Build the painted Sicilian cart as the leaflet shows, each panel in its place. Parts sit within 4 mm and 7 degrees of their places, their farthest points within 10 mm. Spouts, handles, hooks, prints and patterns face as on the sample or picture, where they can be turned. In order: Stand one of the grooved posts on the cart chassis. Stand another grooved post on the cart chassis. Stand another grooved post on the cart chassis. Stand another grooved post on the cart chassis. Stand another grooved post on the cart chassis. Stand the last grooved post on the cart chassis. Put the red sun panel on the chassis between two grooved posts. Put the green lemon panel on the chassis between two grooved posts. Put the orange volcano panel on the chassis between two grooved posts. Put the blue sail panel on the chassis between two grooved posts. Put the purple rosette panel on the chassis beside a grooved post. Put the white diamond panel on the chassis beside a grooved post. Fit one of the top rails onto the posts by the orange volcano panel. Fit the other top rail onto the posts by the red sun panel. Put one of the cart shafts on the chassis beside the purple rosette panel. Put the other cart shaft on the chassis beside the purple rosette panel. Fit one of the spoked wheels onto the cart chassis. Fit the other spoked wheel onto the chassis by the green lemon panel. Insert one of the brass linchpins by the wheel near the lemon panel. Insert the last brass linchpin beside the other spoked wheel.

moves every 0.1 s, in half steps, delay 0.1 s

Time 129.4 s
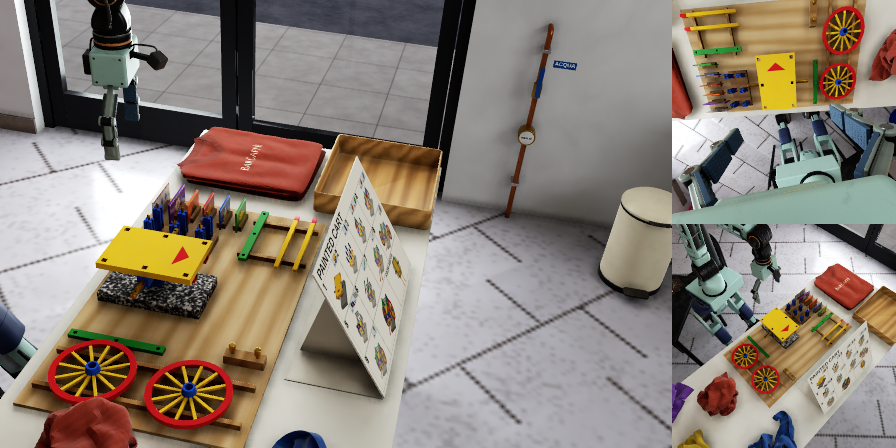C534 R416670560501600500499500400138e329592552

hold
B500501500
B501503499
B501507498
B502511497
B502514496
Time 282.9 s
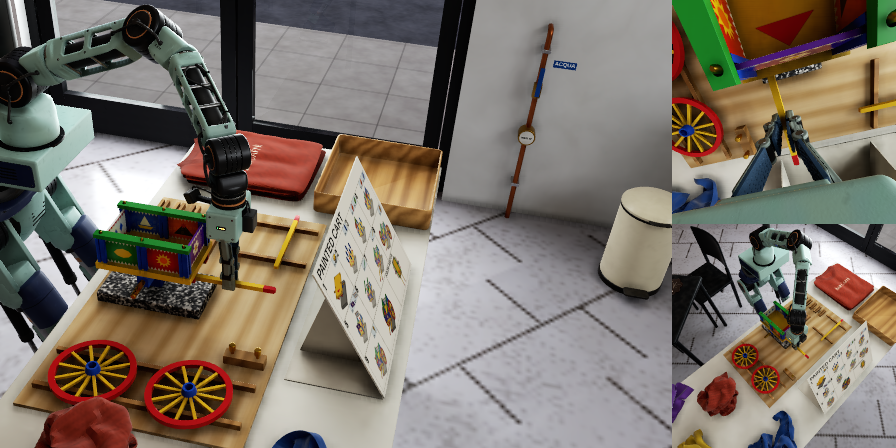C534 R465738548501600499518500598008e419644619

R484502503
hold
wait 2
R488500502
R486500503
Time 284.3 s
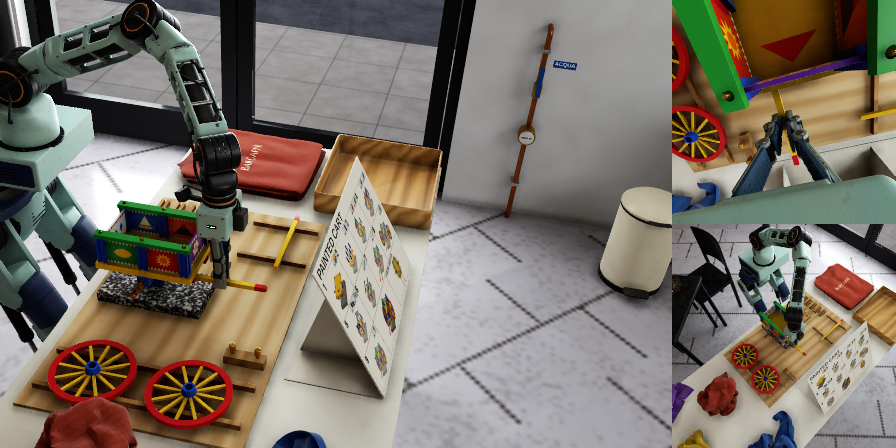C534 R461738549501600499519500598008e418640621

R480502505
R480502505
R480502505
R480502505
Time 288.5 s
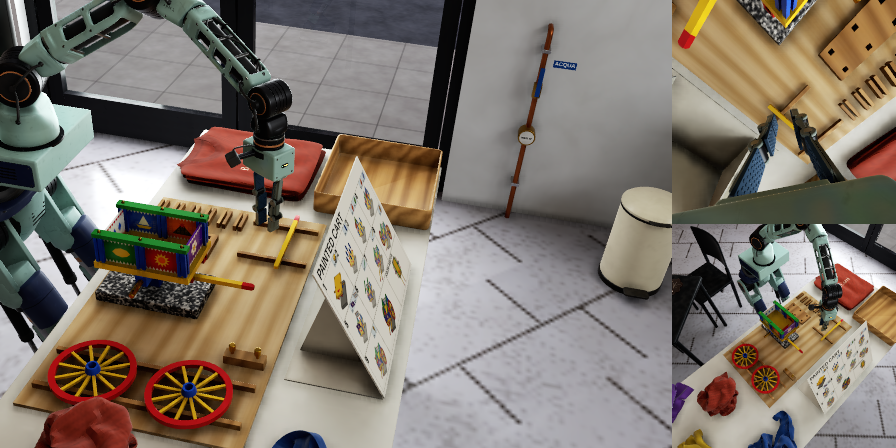C534 R483735598500600499419501558025e416632644

R544566578502438499500
R535556564502450499500
R526546546502464499500
R515530524501480497500
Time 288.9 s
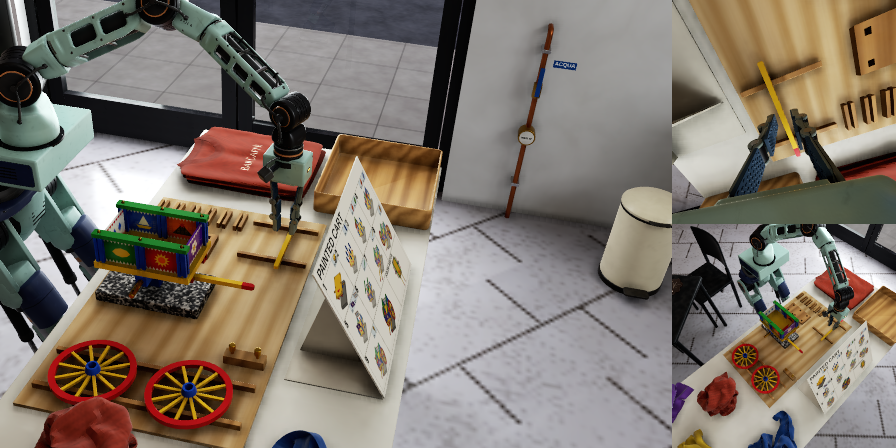C534 R491748612500600500403500523025e420640647

R506518511499492498500
hold
R500502500500500500500
hold
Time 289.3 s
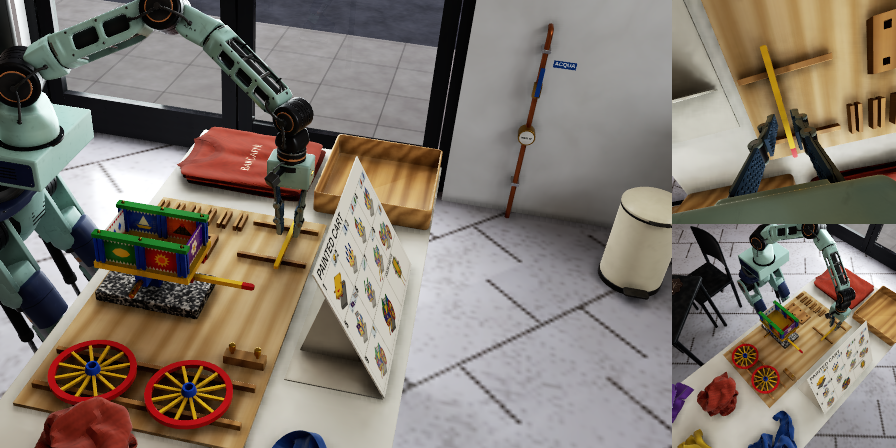C534 R491750613501600500402501520025e421641648

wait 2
R500502500
R501506502
R503512503
R503518503
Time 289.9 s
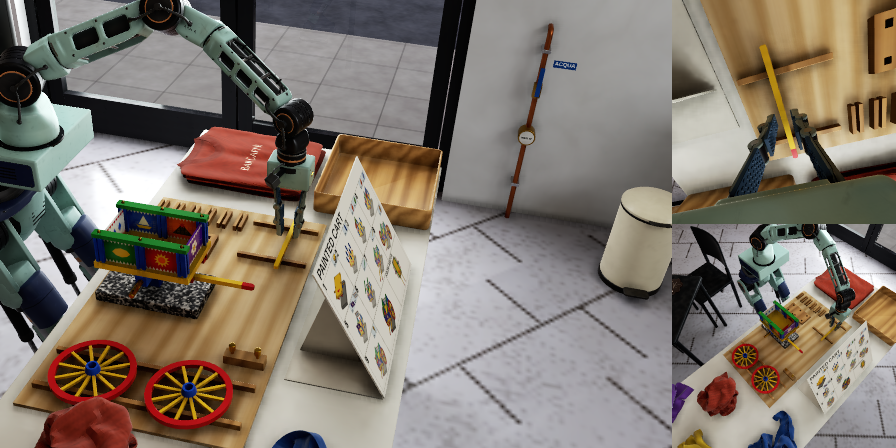C534 R491751613501600500402500520025e421642648

R500520500
R500520500
R500516500
R500510500
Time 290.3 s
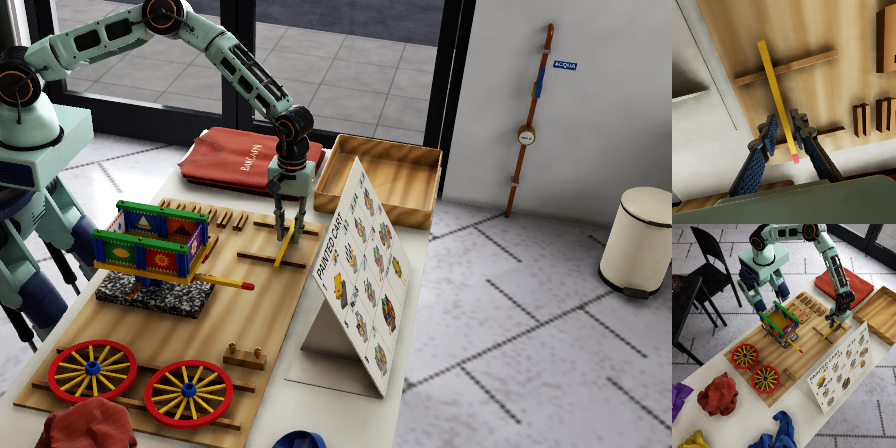C534 R492756613500600500402500520025e422644648

hold
hold
R501500502500500500474
hold
hold
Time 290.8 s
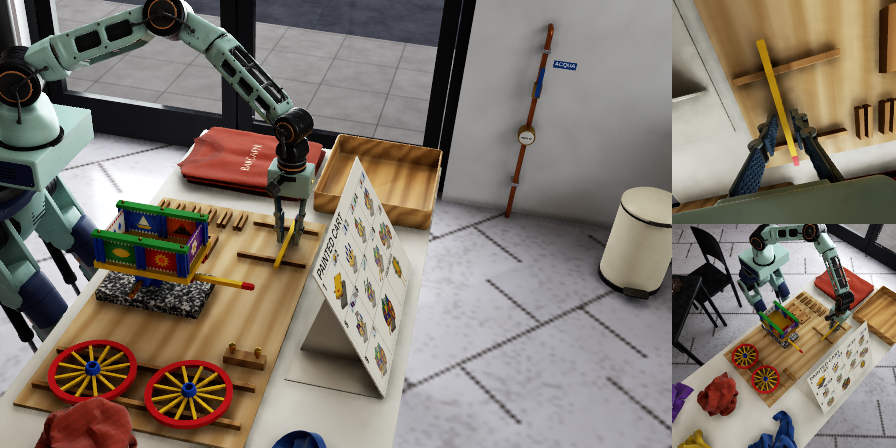C534 R492756614500600500402500520025e422644648

hold
hold
hold
hold
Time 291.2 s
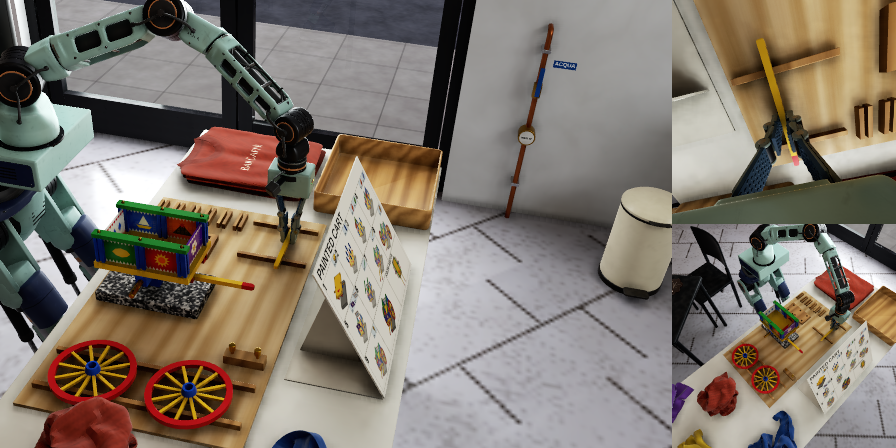C534 R492756614500600500402500520008e422645648

hold
R501494496
R499488492500506500500
R495482480500518500500
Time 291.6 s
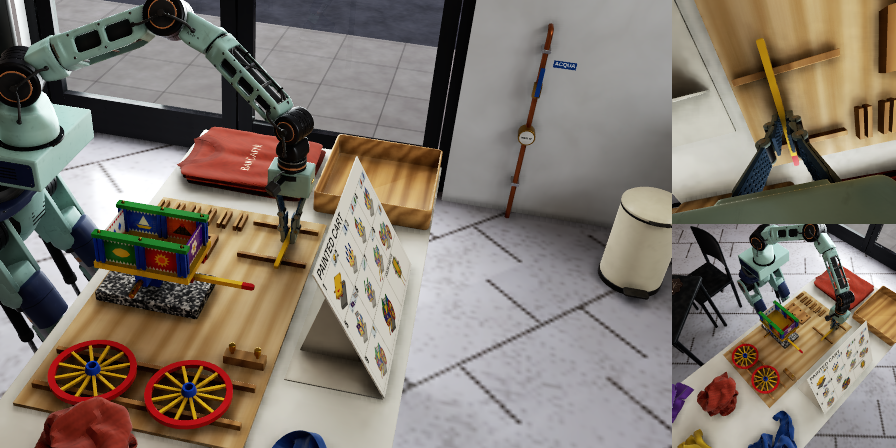C534 R492755613500600500402500520008e422644648

R492476465500532500500
R490474446502546499500
R487474431500558500500
R484476423500566500500
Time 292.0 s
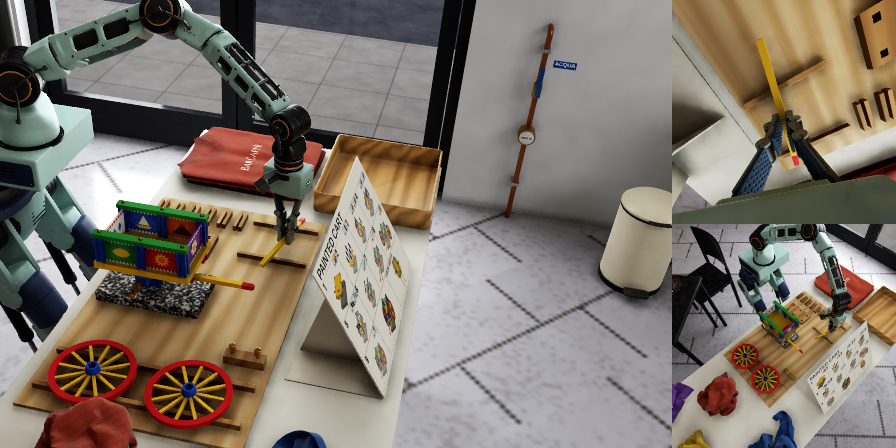C534 R490750604501600500411501547008e422643645

R484478423500568500500
R484478423500568500500
R486476422498568501500
R486476422498568501500
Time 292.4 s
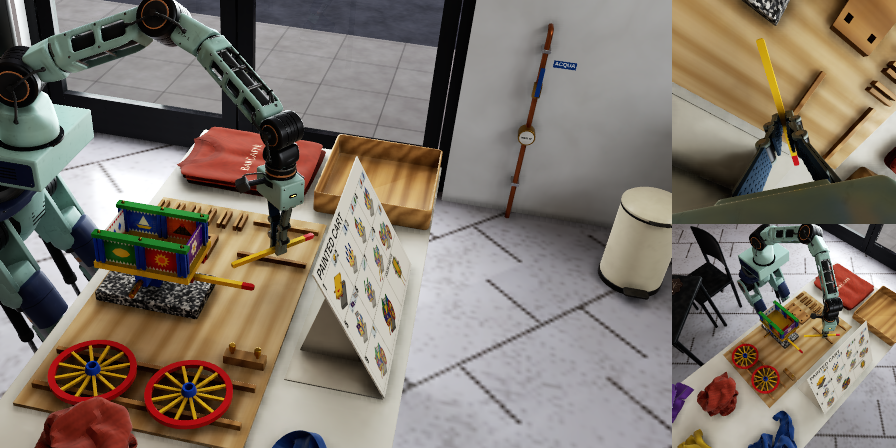C534 R486745587501600500446500584008e422643638

R484476423500568500500
R484478423500566500500e504520463
R485480425500564500500
R488486436500552500500
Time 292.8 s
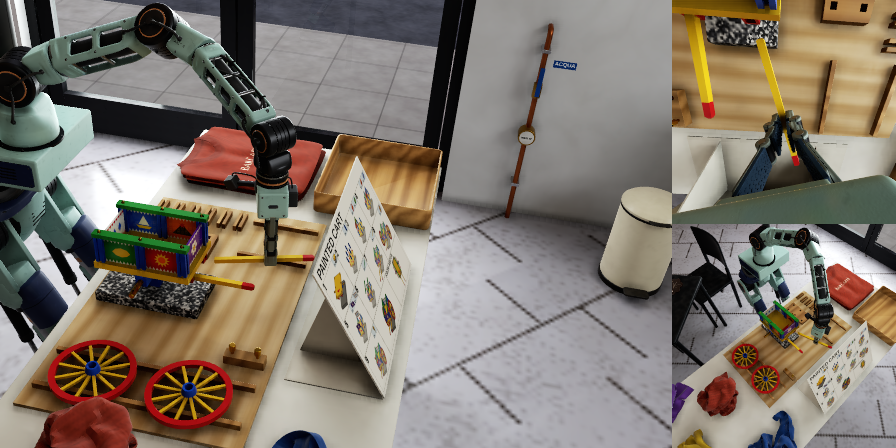C534 R483740570500600500493500600008e422646631

R491490450500540500500
R493496468498524501500
R497498484498510501500
R498500494500504500500
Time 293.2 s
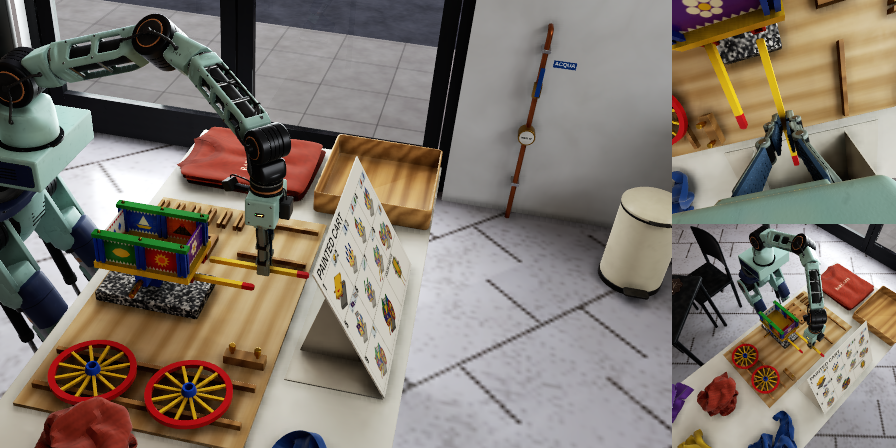C534 R481738561500600500519500598008e422649623

hold
hold
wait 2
R498500501
R495500504
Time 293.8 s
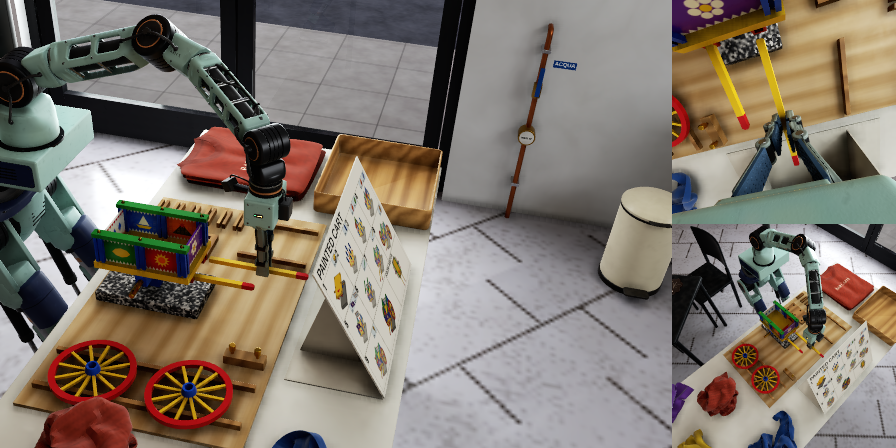C534 R481738561500600500520500598008e422649623

R491500505
R489500504
R486498503
R486498503
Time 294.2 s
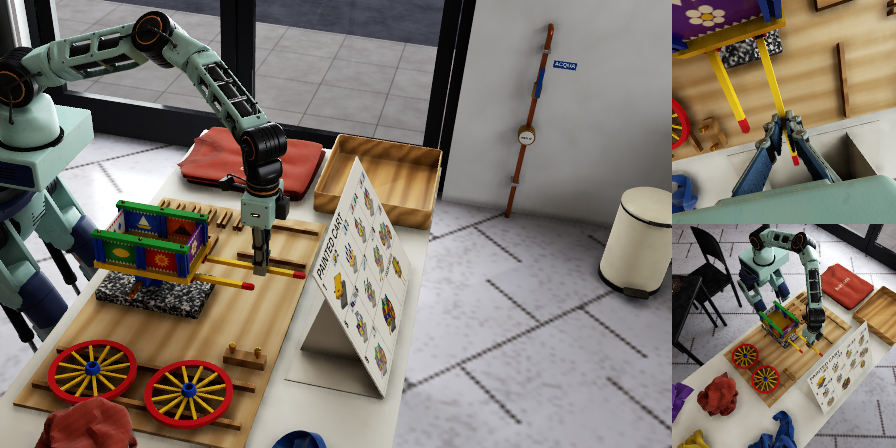C534 R479738561501600500520500598008e422647625

R488500502
R488502502
R486500503500500500500
R484500501
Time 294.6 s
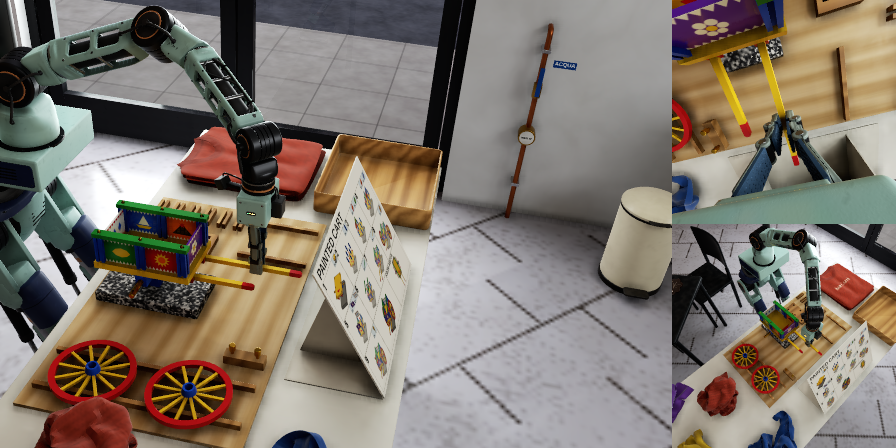C534 R477738562501600500520500598008e421645626

R484502501
R484504501
hold
hold
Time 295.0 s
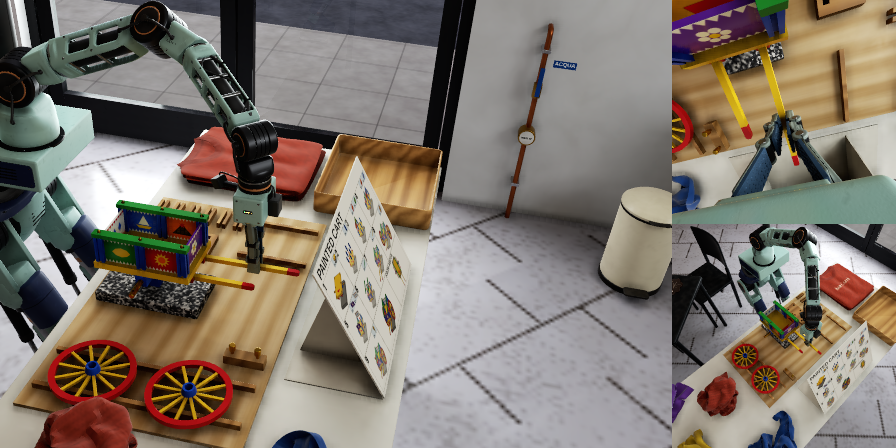C534 R476738562502600500520500598008e421644627

hold
R487502500
R485502501
R482502502
R478504503
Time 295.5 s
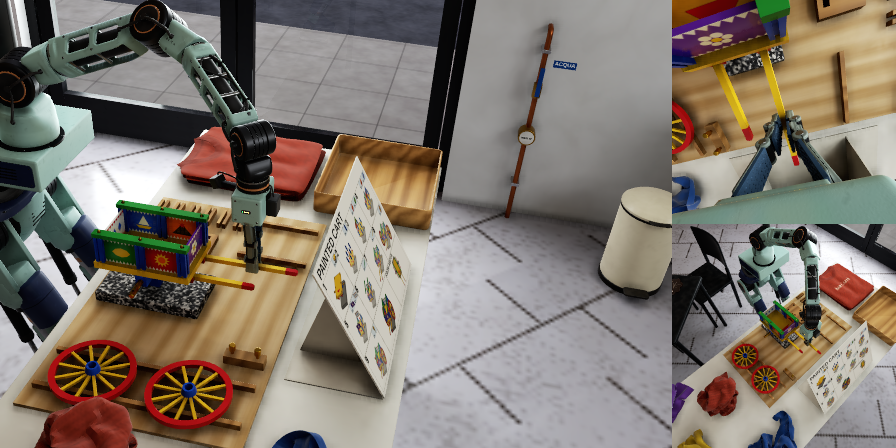C534 R475738562502600500519500598008e421643627

R478502503
R478502503
R476502504
R476502504501500504500
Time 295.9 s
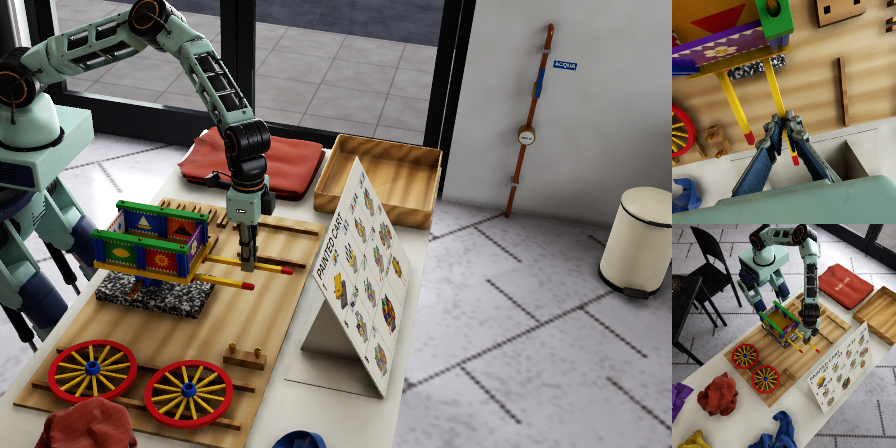C534 R473738563502600500519500598008e420641629

R478502503
R478502503
R476502504
R476502504
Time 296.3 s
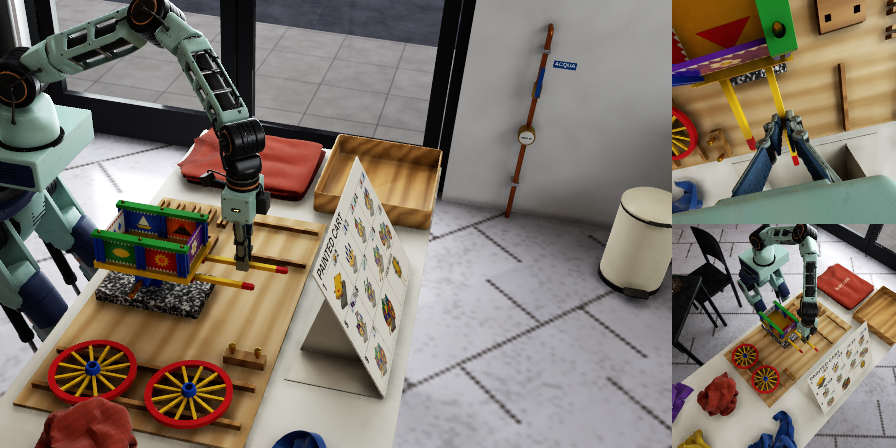C534 R470738564502600500519500598008e419640630

R476502504
R478502503
R480500503
R482502502501502504500
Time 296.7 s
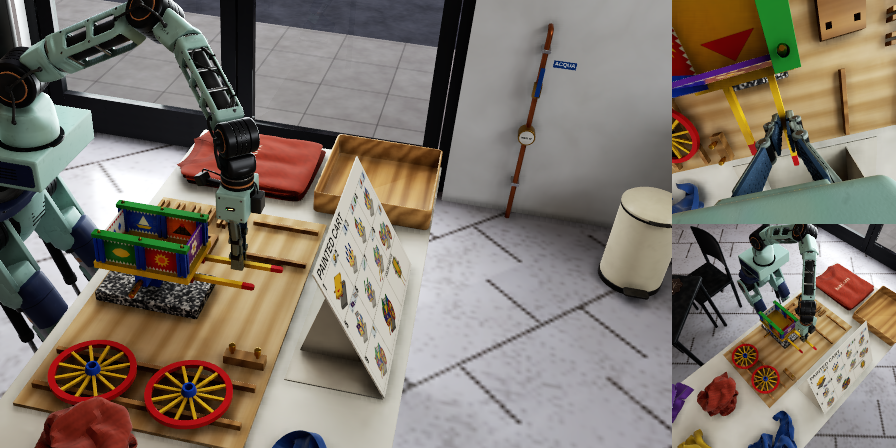C534 R468738564502600500519500598008e418638631

hold
hold
R490500501
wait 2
R488500502
R484500503
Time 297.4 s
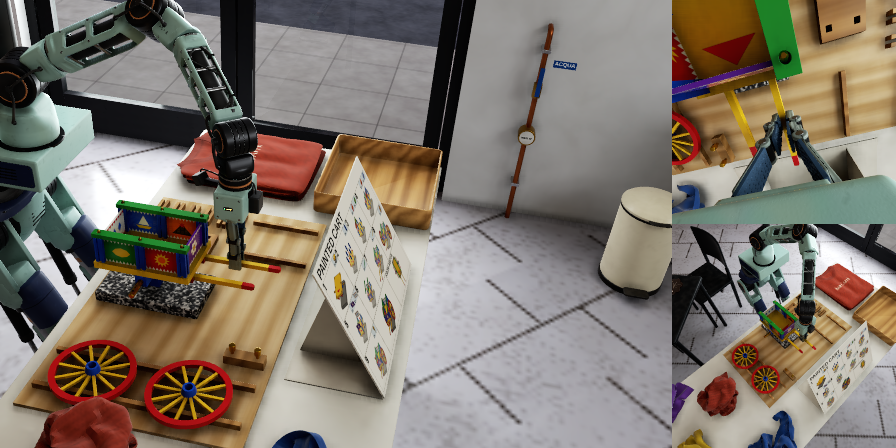C534 R467738564501600500519500598008e418637631

R480500503
R476500504
R476502504
R476502504
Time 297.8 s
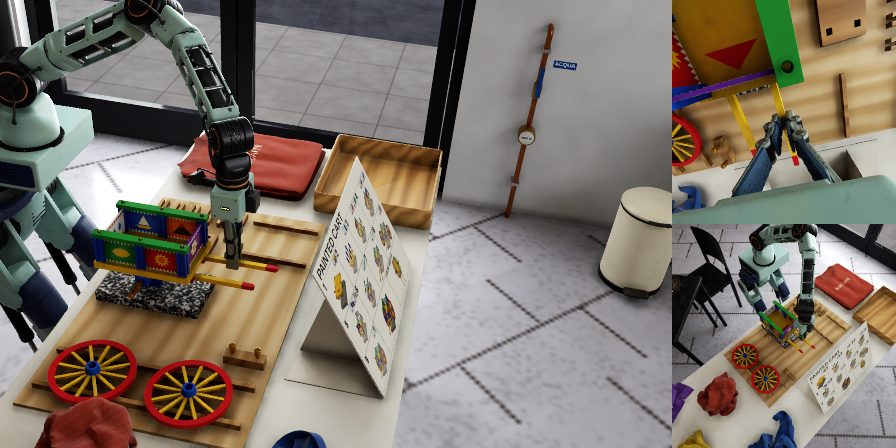C534 R465738565501600500519500598008e417636632

R476500504
R476500504
R476500504
R476502504e501500510
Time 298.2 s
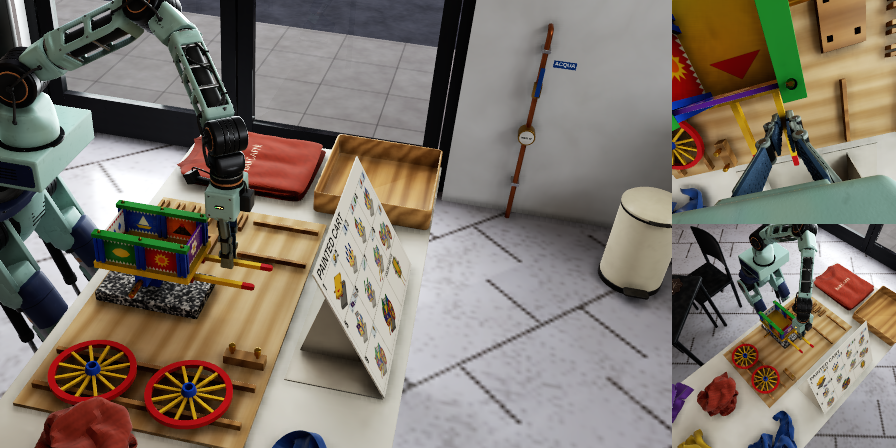C534 R462738565501600500519500598008e416634633

R476502504e501500510
R474502505e498494507
R476500504
R476500504
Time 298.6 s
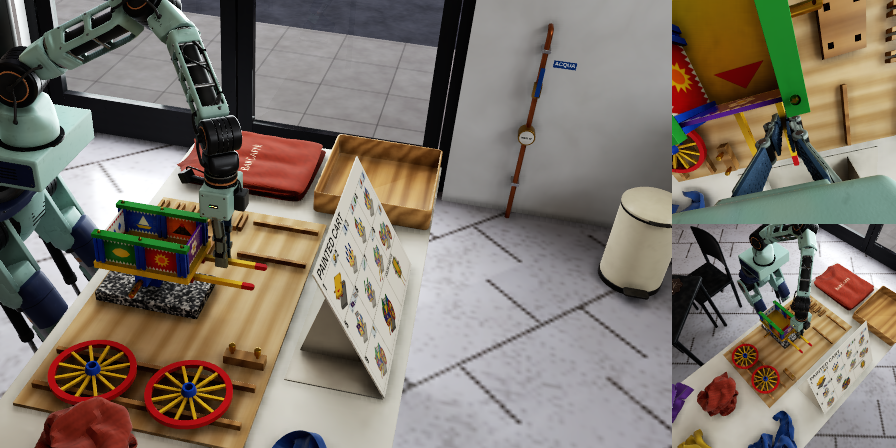C534 R459738566501600500519500598008e416633635

R478500503
R482500504
hold
hold
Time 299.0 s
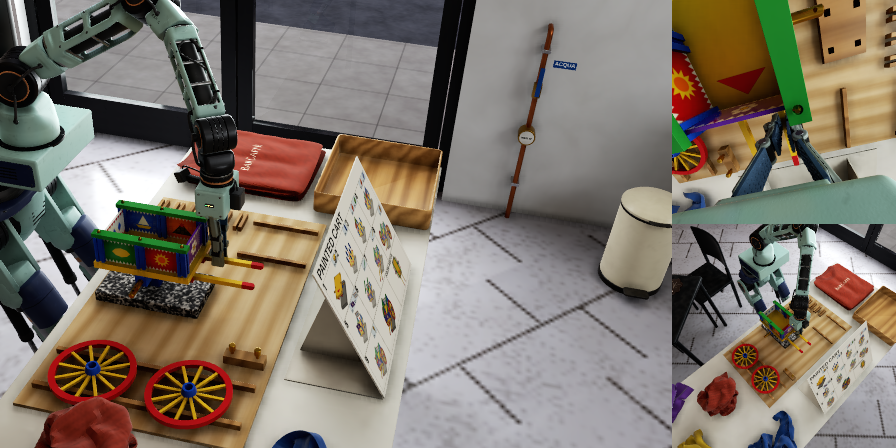C534 R458738566501600500519500598008e416632635

hold
R487500500
R491502499
R495502498
R499500498
R499500498
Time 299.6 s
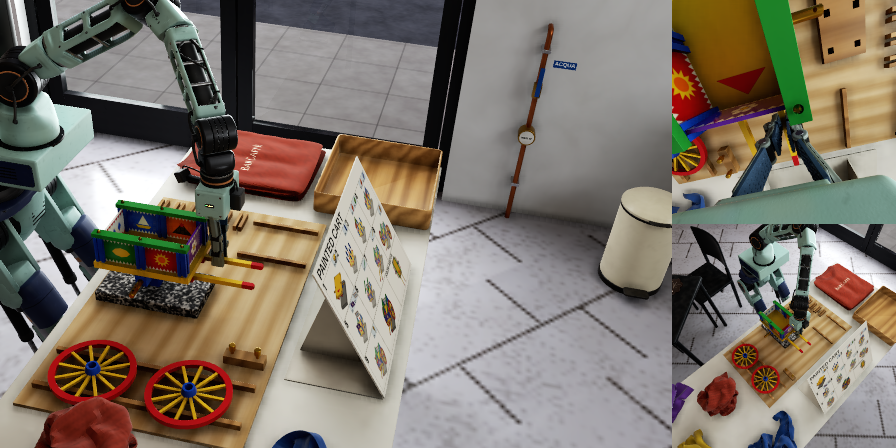C534 R458738566501600501519499598008e416633635

R499500498499500503517
hold
hold
R500500500500500500500
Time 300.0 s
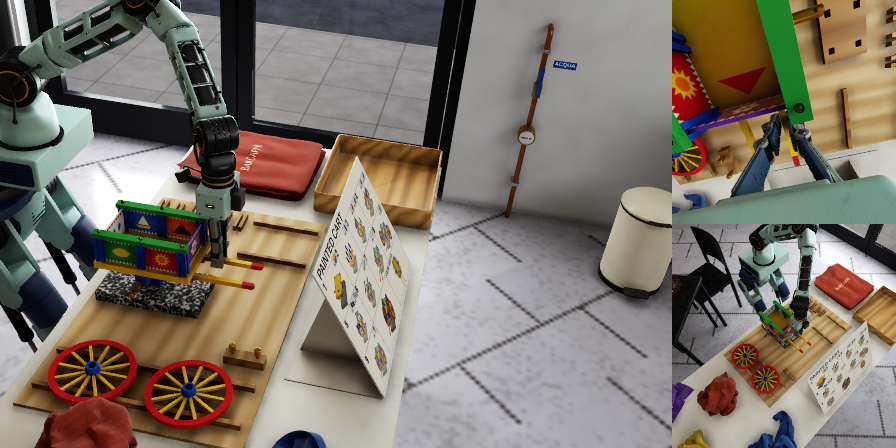C534 R458738566500600500519500598018e416633635

R500498500
R500492500
R502484499
R502464493499502496500
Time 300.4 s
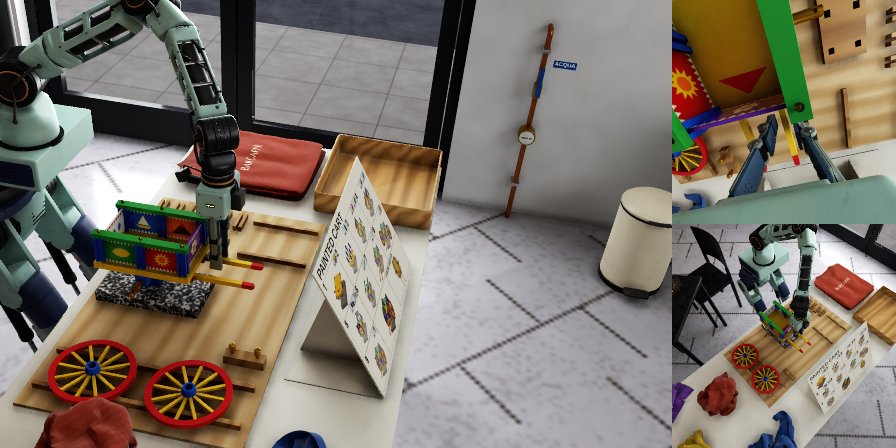C534 R458737566500600500519500598025e416633635

R501444485499502492514
R496426472497504486500
R496416459495506480500
R495418455495508479500
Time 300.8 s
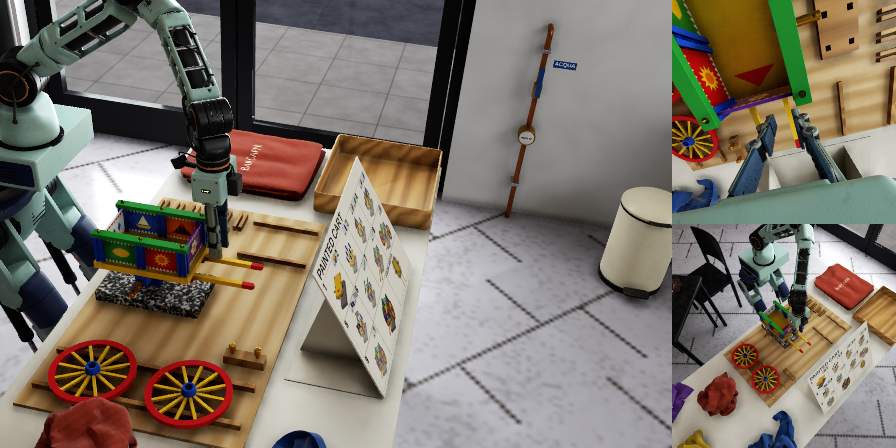C534 R458726563506600499521500598034e412627634

R494430458495508479500
R495450468497506484500
R497468478499504490500
R499488492
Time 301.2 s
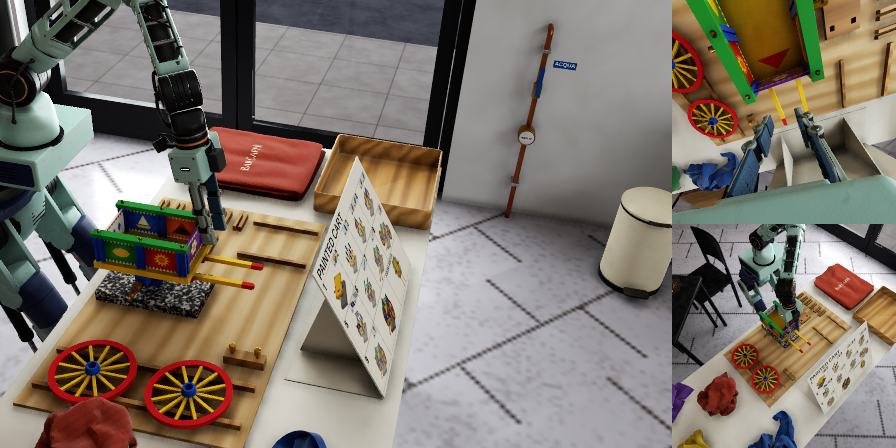C534 R456711554520598494526500596039e403617632

hold
R500500500
hold
hold
B501496500
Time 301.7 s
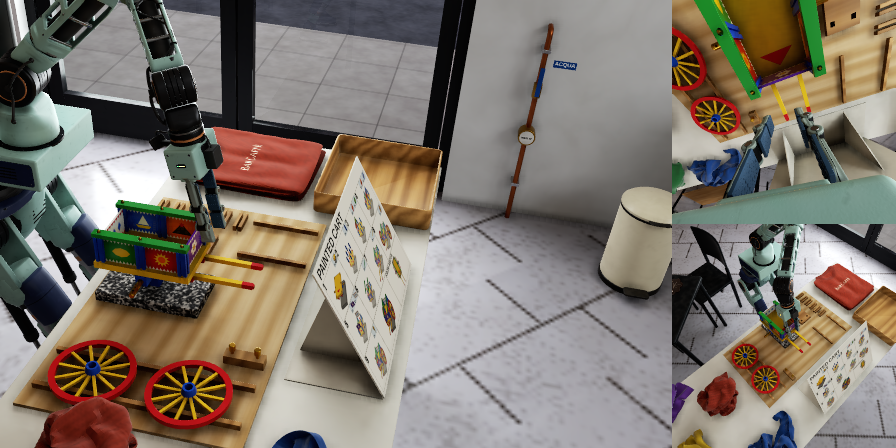C534 R456709553522597494527500596039e402617631

B502489500
B503482499
B504475499
B505471499
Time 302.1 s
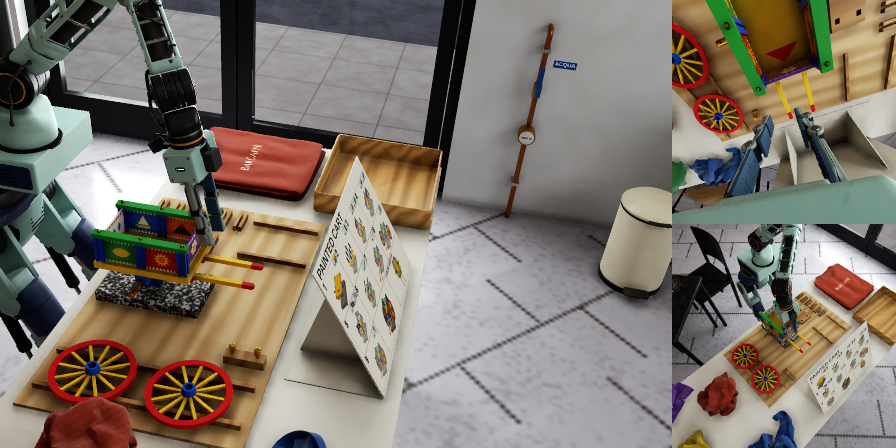C534 R456709548522597494527500596039e402617627

B506468499
B506467498
B506469498
B505472499
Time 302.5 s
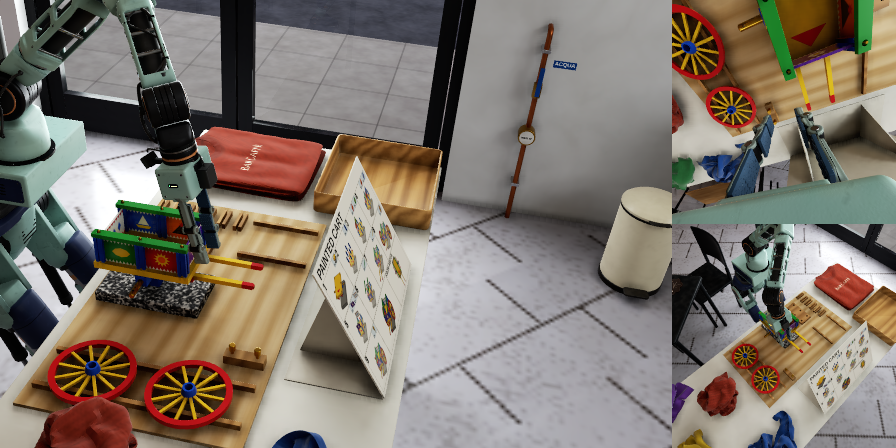C534 R455710532522597494528500596039e402617610

B504476500
B503482500
B502490499
hold
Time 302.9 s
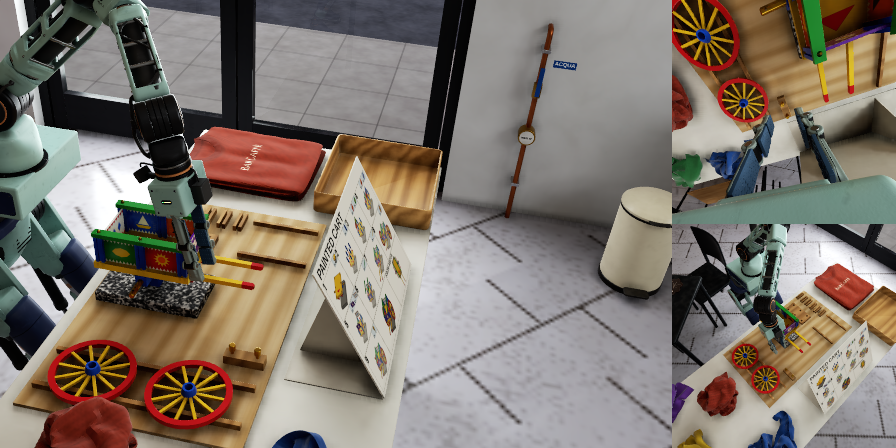C534 R455710523522597494528499596039e402617602

hold
R499510492499502496500 B500500500
R498522482497504491500
R497544463493506481500
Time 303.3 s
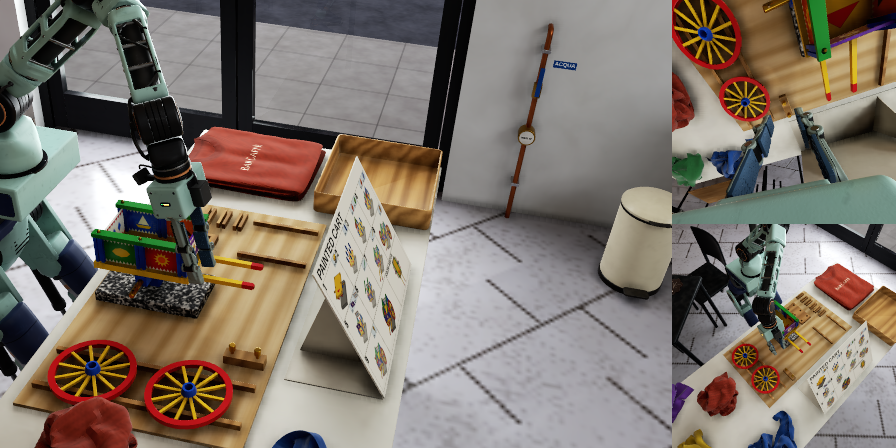C534 R455711521524597493529500596039e402617600

R496560448492508473500
R495578434489510468500
R494588424485512463500e488514424
R492590424484514461500e490524412
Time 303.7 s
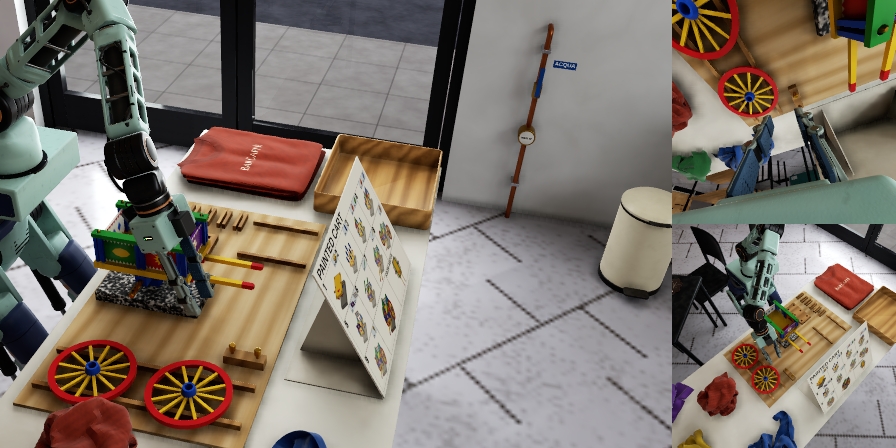C534 R455725509542589485534499594039e400618588

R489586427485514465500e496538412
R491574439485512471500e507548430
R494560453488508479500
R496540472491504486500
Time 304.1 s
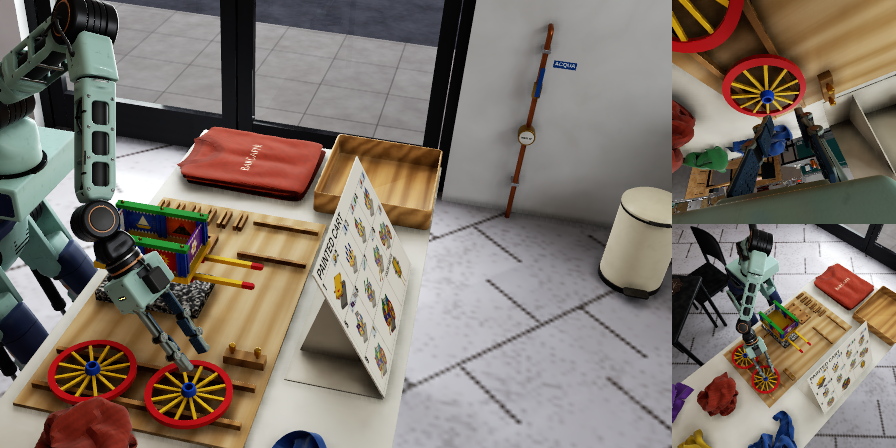C534 R453742495560575472543500590039e401628572

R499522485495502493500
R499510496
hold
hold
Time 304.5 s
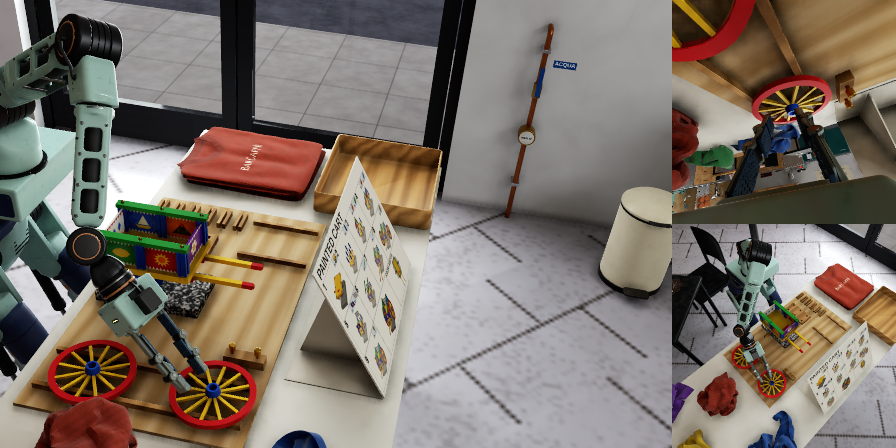C534 R452747492563572469544500590039e402631570

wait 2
R508498499
R517494500
R530494500
R538494499
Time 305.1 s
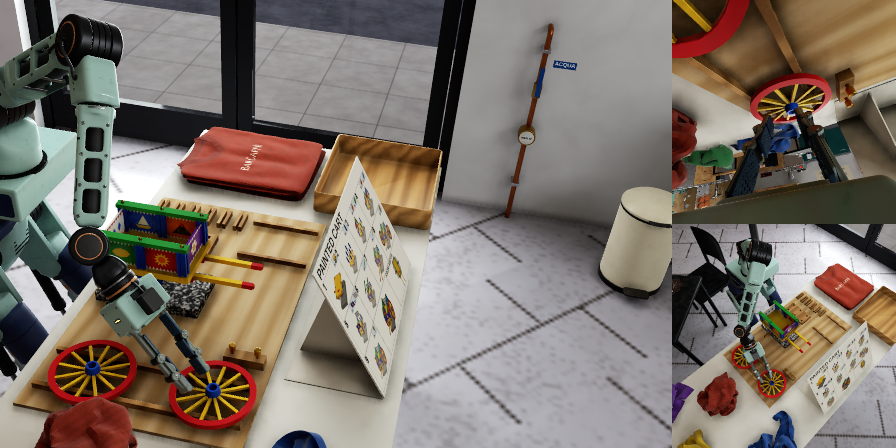C534 R454746492563572469544500590039e402631571

R540500499
R532504499
R517506500
R506506500
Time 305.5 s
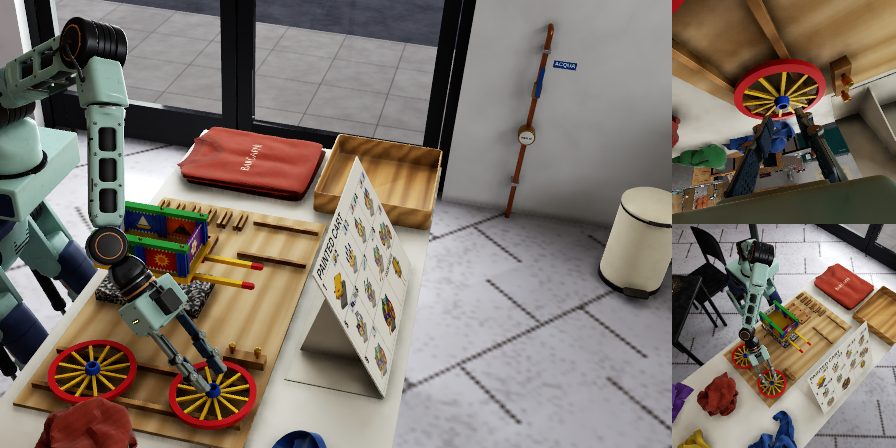C534 R462746492563572470544500590039e404632571

hold
hold
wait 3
R500502500
R500506500
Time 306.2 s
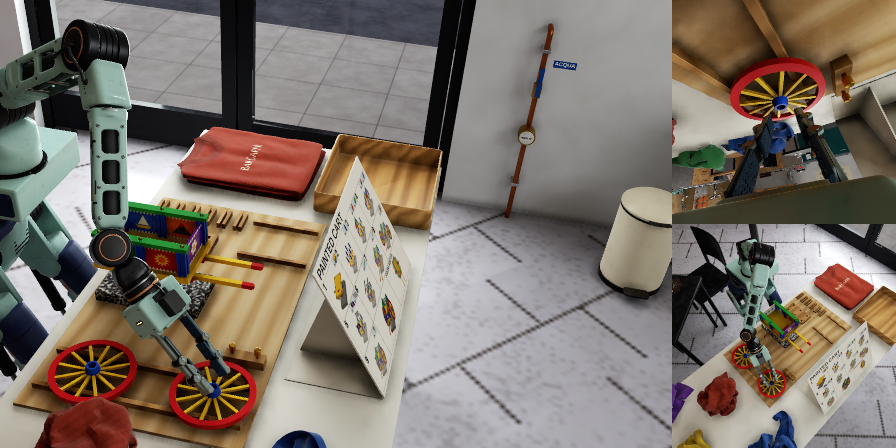C534 R463747492563572469544500590039e404633571

R500512500
R500516500
R500518500
R500516500
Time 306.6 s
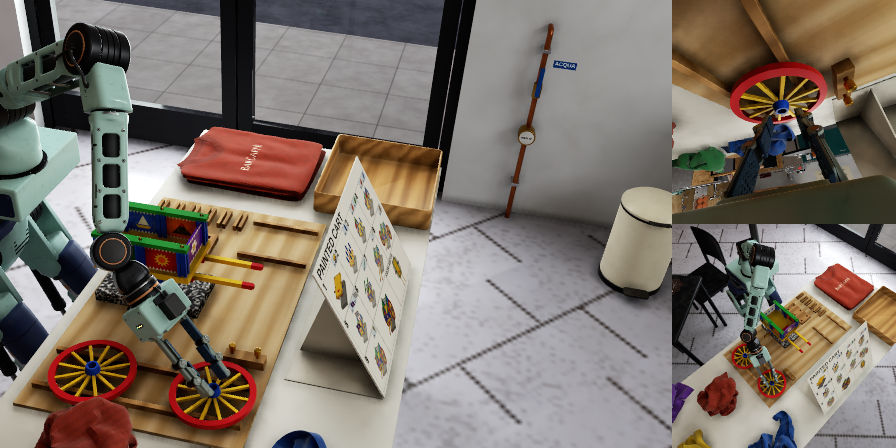C534 R463749492563572469544500590039e405635571

R500512500
R501508502500502500500
hold
hold
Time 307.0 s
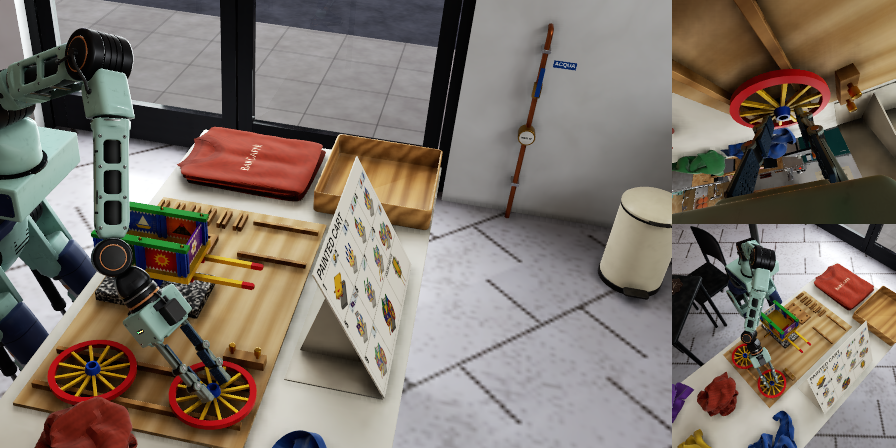C534 R463752492563572469544500590039e406637570

hold
R499500498500500500474
hold
hold
hold
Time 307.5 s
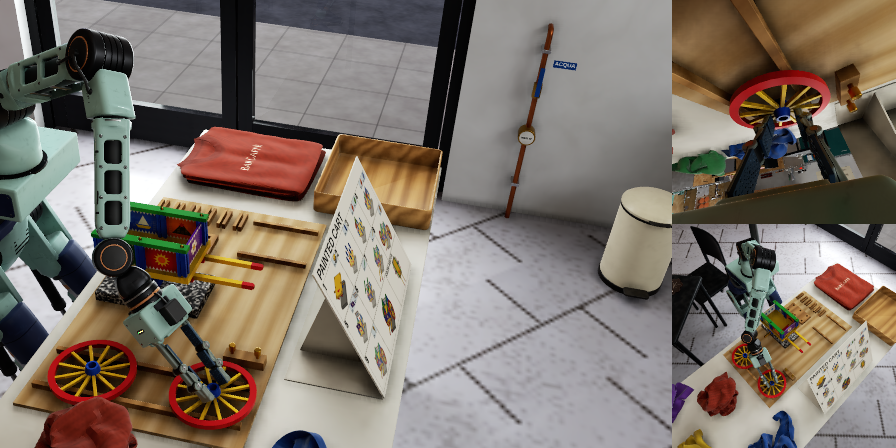C534 R463752492563572469544500590033e406637570

hold
hold
hold
hold
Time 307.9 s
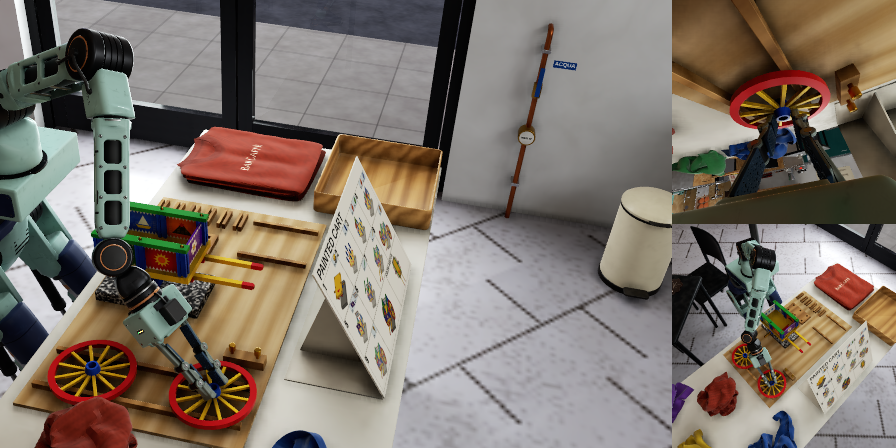C534 R463752492563572469544500590025e406637570

R500494500
R501482502
R504462511501496502500
R509446524505490507500e485460522
R519436546508482516500
